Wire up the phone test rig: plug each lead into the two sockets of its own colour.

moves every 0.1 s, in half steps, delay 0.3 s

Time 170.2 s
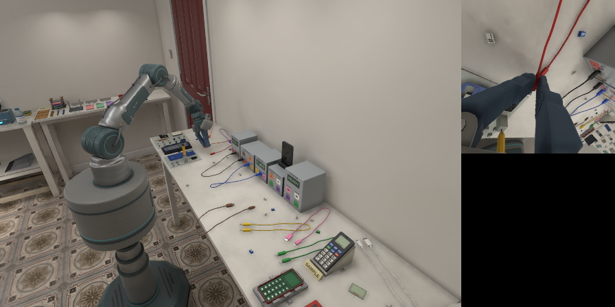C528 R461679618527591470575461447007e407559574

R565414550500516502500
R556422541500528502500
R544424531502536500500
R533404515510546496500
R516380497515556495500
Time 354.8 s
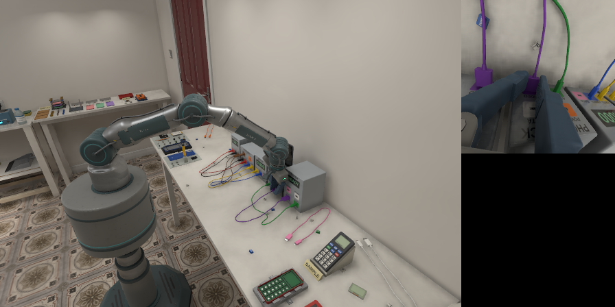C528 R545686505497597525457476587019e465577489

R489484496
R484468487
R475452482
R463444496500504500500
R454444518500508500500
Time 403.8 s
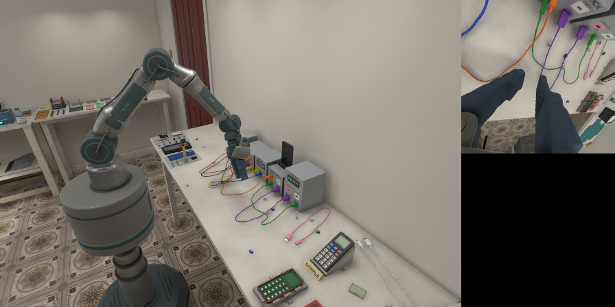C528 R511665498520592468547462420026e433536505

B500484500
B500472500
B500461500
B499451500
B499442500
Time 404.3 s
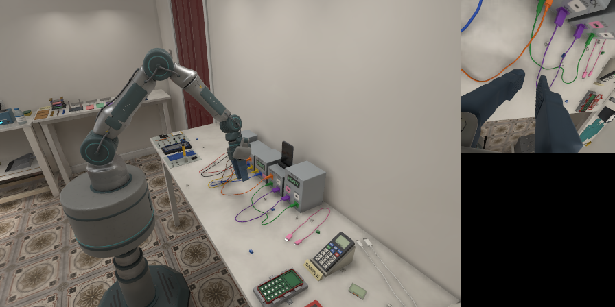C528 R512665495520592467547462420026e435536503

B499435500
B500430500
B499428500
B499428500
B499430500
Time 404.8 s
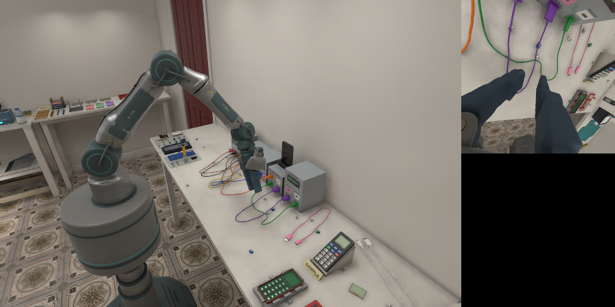C528 R526665470520592467547462420026e447536481

B500434500
B500440499
B499448499
B499458500
B499468500
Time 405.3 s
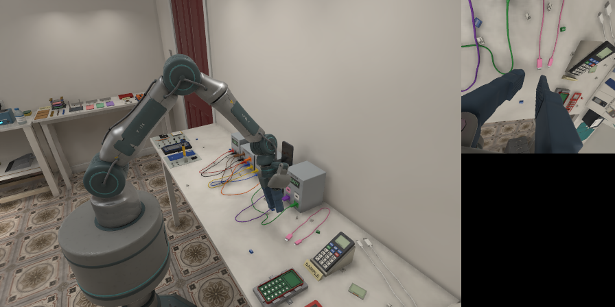C528 R543665440520593468547462420026e464536450

B500480500
hold
hold
hold
hold
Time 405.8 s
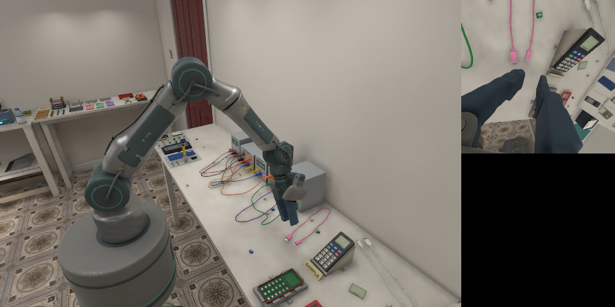C528 R551665424520593468547462420026e473536433

hold
hold
hold
R500502502
R512522510
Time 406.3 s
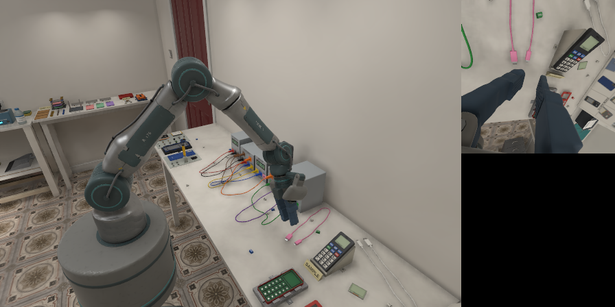C528 R551665425520592468547462420026e473536433

R525546518
R534564523500498500500
R534568523500496498500
R525560514
R515548508
R506526501
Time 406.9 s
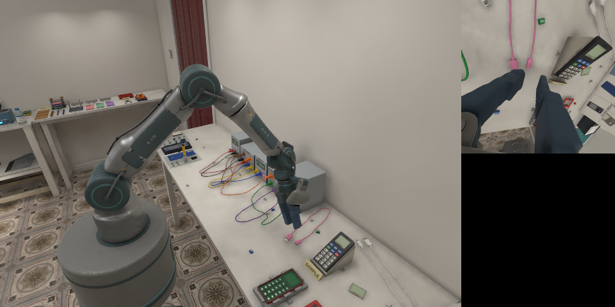C528 R555673427520593467547462420026e480543435

hold
hold
hold
hold
R499516494500500500488
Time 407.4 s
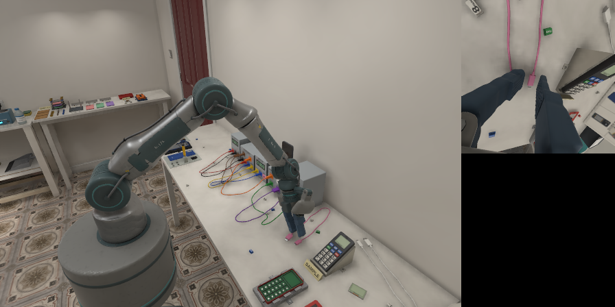C528 R560684429521592468548461421026e486551437

R500532488500502500500
R500538488
R501526492
R499518494
R499514496
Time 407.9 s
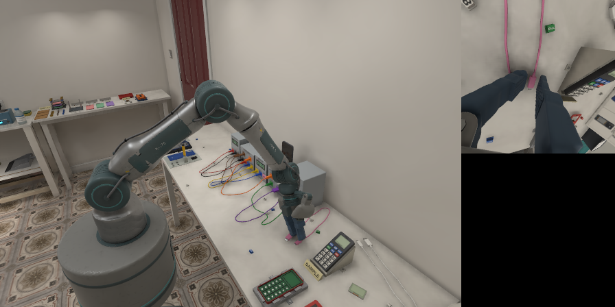C528 R560688428520592468547462421014e487554437

R500514498
R498514498
R498516498
hold
R499514496
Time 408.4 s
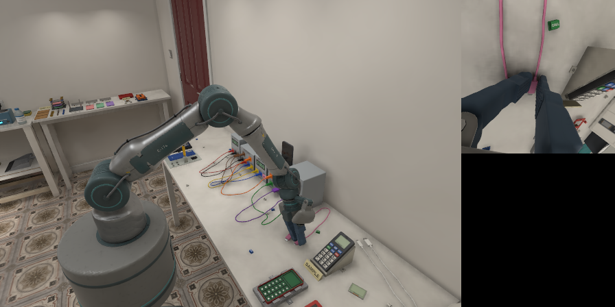C528 R560692427520592468547462421012e490557436

hold
hold
R499514496498500498496
hold
hold
hold
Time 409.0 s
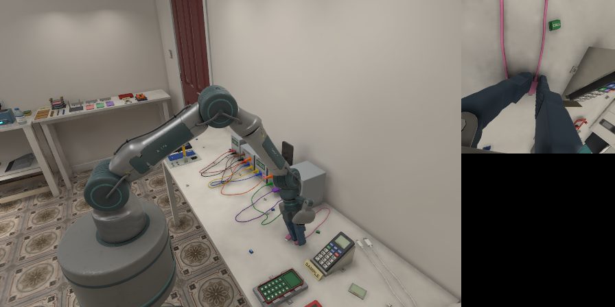C528 R560693427520593468548463420012e490558436

hold
hold
hold
hold
hold
hold
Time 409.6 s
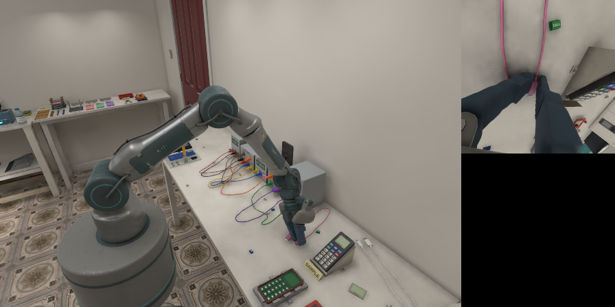C528 R560693427520592467547461421010e490558437

R499508496
R499496496
R499480496
R499464496
R496460499
R496476501
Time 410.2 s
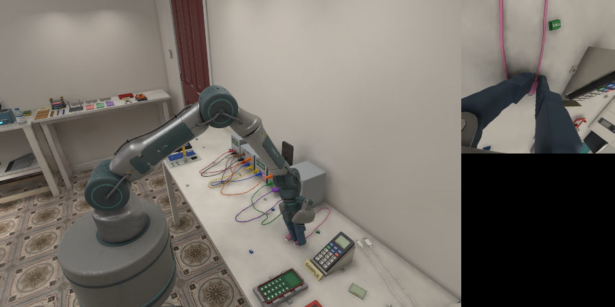C528 R560692427520592467547461421010e490558437

hold
hold
hold
R511474516502506500500
R526450532504510499500
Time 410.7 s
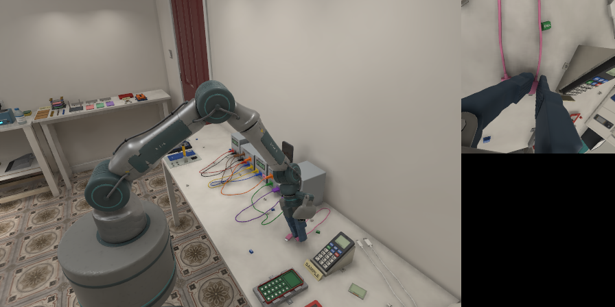C528 R561687426520592467547462421010e488554436

R541426550506514499500
R544416557508516499500
R550404565508520497500
R550398569507522495500
R547396571507522493500
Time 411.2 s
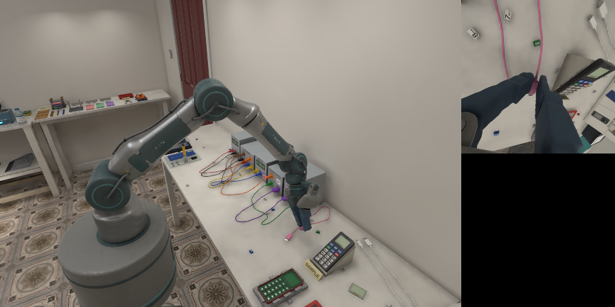C528 R567677433518593469541464416010e486552437

R542394570509520490500
R536390569507520491500
R532386568507522491500
R522384567507522491500
R510382561506522489500
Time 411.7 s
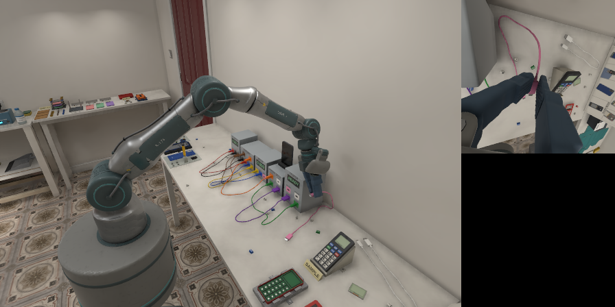C528 R579652450518594472523468408010e484551443

R497378551506520489500
R482374538505518491500
R464374516505514491500
R449378497504510489500
R437384474504506489500
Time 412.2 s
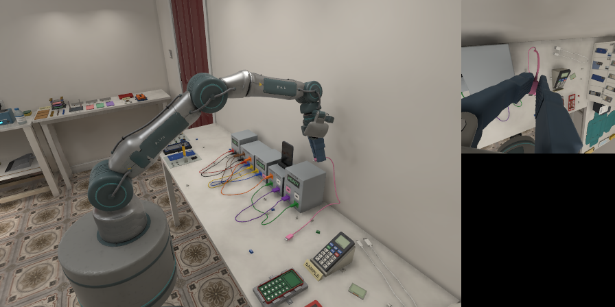C528 R583626464520594473505471404010e481550448

R428392459505504491500
R424406444503502491500
R418416433501500492500
R417422427499500494500
R416422425499500496500
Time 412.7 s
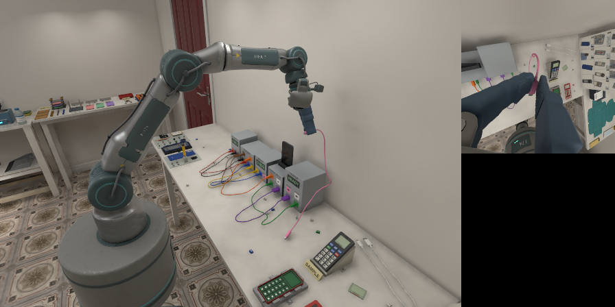C528 R569594461527593475494476403010e465532443

R420424426499500496500
R423426430
R431432439
R437440454
R443450502498498500500
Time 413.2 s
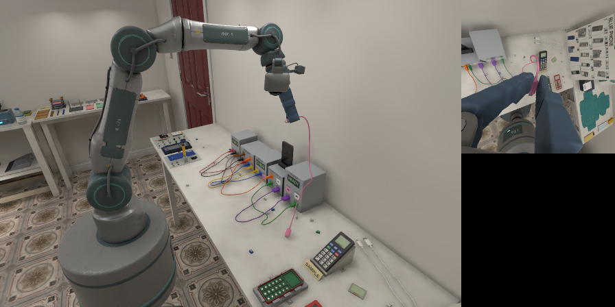C528 R549575443533591476493476403010e439515430

R442456551498496500500
R441460583498494500500
R442464587500494502500
R441474585500494502500
R441488583
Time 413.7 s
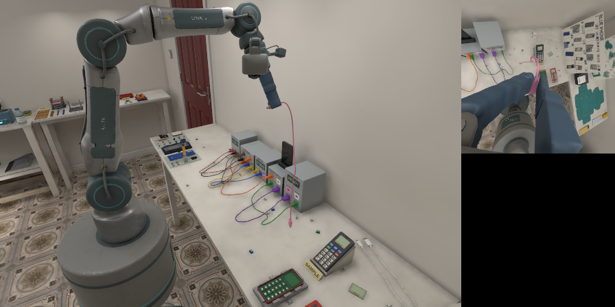C528 R534562443534591476495476403010e424510425

R441496583500494500500
R441500583502494500500
R441500583502494502500
R441502583502494502500
R443504583500492502500
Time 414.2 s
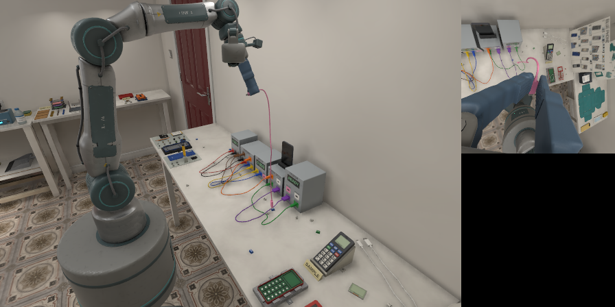C528 R520558464535591476500475403010e419509427

R444504578
R452504565502496500500
R465502546502496500500
R482500523
R493498507
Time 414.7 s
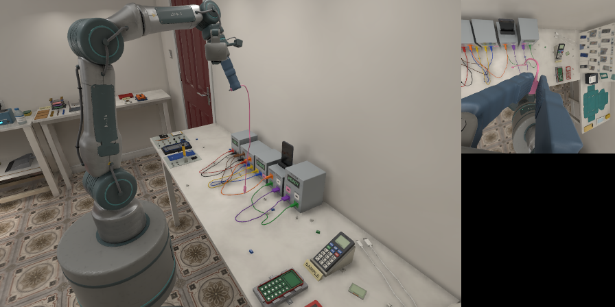C528 R506559485536591478505475403010e417510430

hold
hold
hold
hold
R499498496
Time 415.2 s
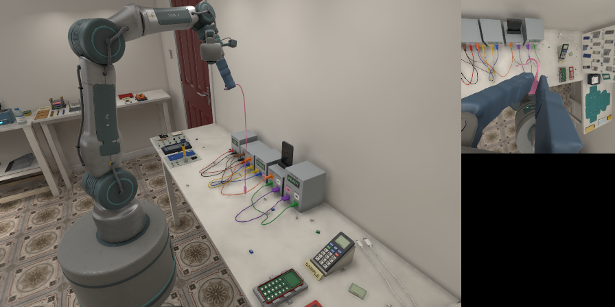C528 R502559490536591479506475403010e417510432

R499498494
hold
hold
hold
R480520489500496502500
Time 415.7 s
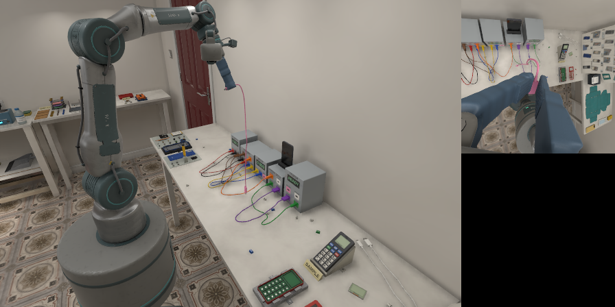C528 R502559489536591479506476403010e417510432

R456544481500492502500
R434568471501490504500
R422582469499492506500
R420598471500500510500
R421608477498510514500
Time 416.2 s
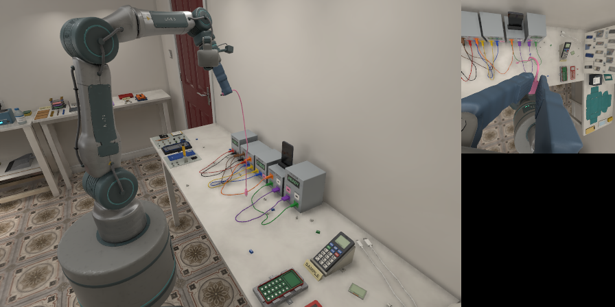C528 R497565487536591481510476404010e414509428

R424614484499528516500
R430616496499546516500
R443606510501564516500
R455592520501574518500
R466576528503578518500
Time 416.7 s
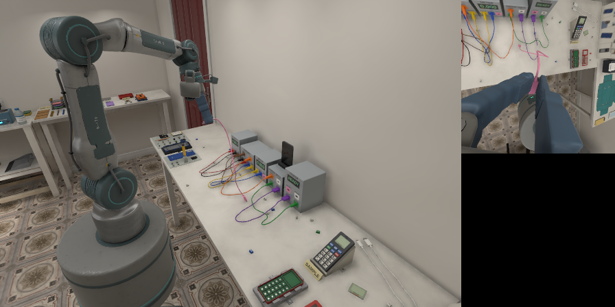C528 R478592482525594477502476403010e407508421

R475566531505578515500
R482558536506578513500
R486556539508578513500
R493556542508578511500
R500554547508578509500
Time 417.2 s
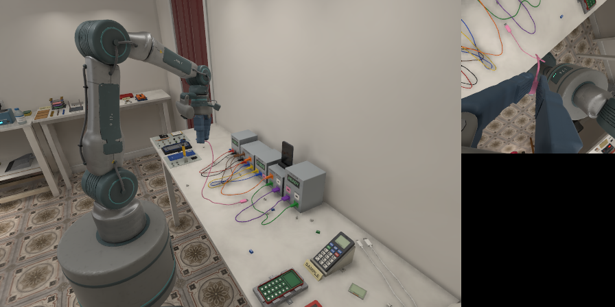C528 R469613488495596472447474420010e419511437

R507552552507580507500
R516552556505580507500
R524552559505578507500
R531552564503578506500
R538550567503580506500
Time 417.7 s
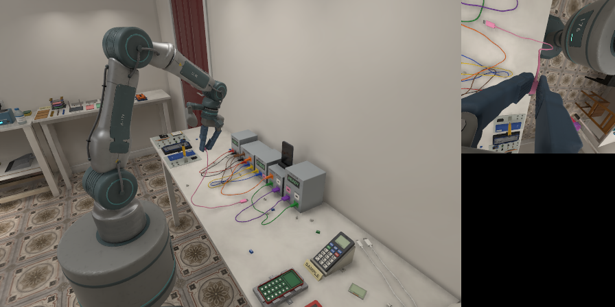C528 R469628501473596489409471470010e430516447

R542550570503580506500
R555550574505578505500
R568550578505576505500
R588544578507570503500
R603536578506560501500
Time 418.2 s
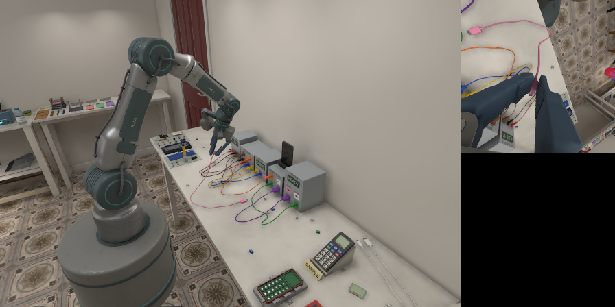C528 R478642518467594511413465534010e443524456

R612528574506550499500
R611524570504542499500
R601520560504534499500
R586514550504528499500
R570510539504522497500
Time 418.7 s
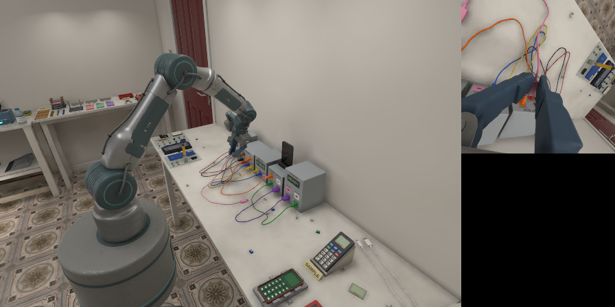C528 R502652537475592530443461573010e457536465

R552506530504516497500
R529502515
R511498504502504498500
hold
hold
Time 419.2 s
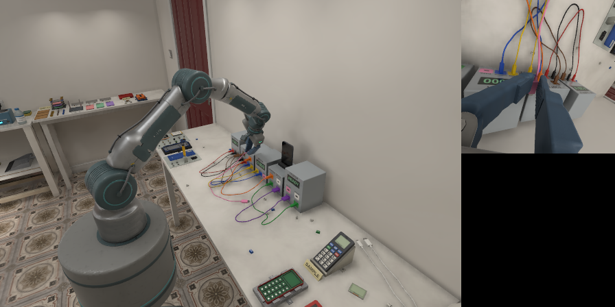C528 R520656548481591536460459582010e467550471

hold
R528500511493498495500
R555504527486498492500
R569512535
R560518528495500497500
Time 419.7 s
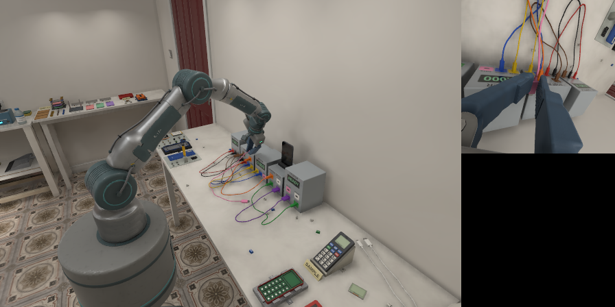C528 R521656548483592536460460582010e468551471

R539518514
R517514505
R502510500
R500508500
hold
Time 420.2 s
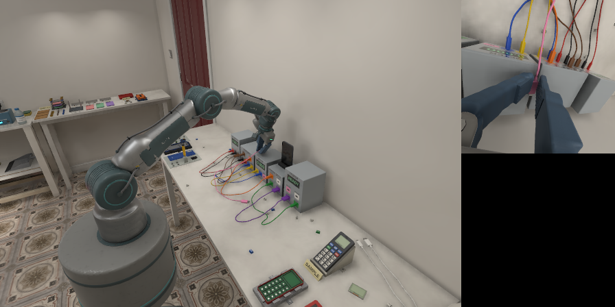C528 R535661555485594530458467585010e475567478

hold
hold
R500502498500500500503
hold
hold
hold
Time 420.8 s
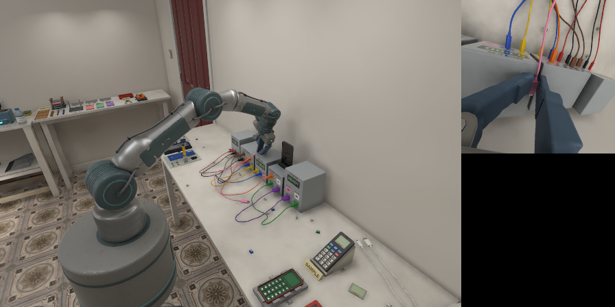C528 R535662555486594530458467584010e475568478

R497502496496500499500
R497506496485500492500
R498508498476500488500
R496508499471500485500
R497510496471500485500
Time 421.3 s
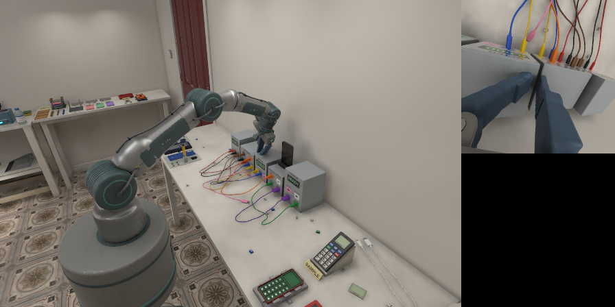C528 R535662555486595528458469585013e475569479

R499510494471500485500
R499508494478500488500
R499506496489500494500
hold
hold
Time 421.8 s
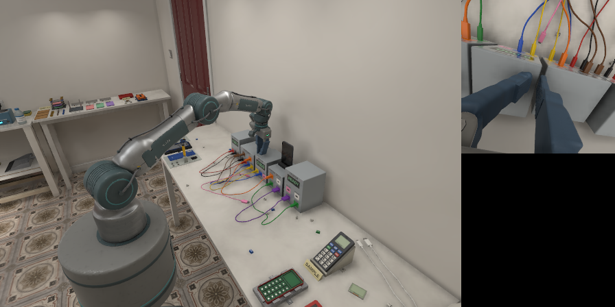C528 R536664555499600503456497590013e471575486

hold
R494476489502504500518
R488450478504510499500
R477432451508520501500
R467434426508530501500
